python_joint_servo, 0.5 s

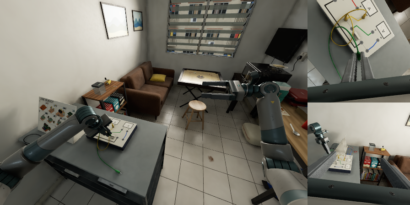R joints 34 41 11 97 -74 81 -42, 647 -342 473, 46 88 -16, 89 -46 2, 128. L joints 48 42 -50 117 49 -96 -85, 621 231 198, 37 -5 -93, 58 -77 27, 11. Torso joints 846. Base. Camera 143 -10 767, 81 -8 -59, -10 -99 0
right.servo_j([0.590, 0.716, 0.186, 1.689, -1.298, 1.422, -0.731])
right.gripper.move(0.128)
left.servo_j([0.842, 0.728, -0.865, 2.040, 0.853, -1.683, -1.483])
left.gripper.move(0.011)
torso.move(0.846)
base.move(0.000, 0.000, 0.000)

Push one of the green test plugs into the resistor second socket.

right.servo_j([0.589, 0.716, 0.186, 1.689, -1.297, 1.422, -0.732])
left.servo_j([0.838, 0.709, -1.020, 1.921, 0.415, -1.543, -1.649])
left.gripper.move(0.000)
